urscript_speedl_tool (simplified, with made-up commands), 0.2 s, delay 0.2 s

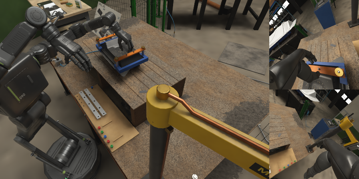R -271 452 594, -1 100 0, 94 1 -33, 96, tips 15 -12 123, 21 106 124, 4 106 125, -13 107 122, -28 104 102. L -99 663 1007, -1 100 1, -92 -1 40, 35, tips 15 -22 124, 24 -72 125, 6 -72 125, -10 -40 66, -22 -39 59. Base. Camera 1090, -4 73 69, 100 5 0

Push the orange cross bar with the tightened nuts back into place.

right: speedl(in_tool([0.000, 0.000, 0.000, 0.00, 0.00, 0.00]), a=5)
right: rq_move(0)
right: set_thumb([0.000, 0.000, 0.000])
right: set_index([0.000, 0.000, 0.000])
right: set_middle([0.000, 0.000, 0.000])
right: set_ring([0.000, 0.000, 0.000])
right: set_little([0.000, 0.000, 0.000])
left: speedl(in_tool([0.029, 0.035, -0.002, 0.00, 0.00, -0.71]), a=5)
left: rq_move(162)
left: set_thumb([0.000, 0.000, 0.000])
left: set_index([0.000, 0.000, 0.000])
left: set_middle([0.000, 0.000, 0.000])
left: set_ring([0.000, 0.000, 0.000])
left: set_little([0.000, 0.000, 0.000])
set_base([0.000, 0.000, 0.00])
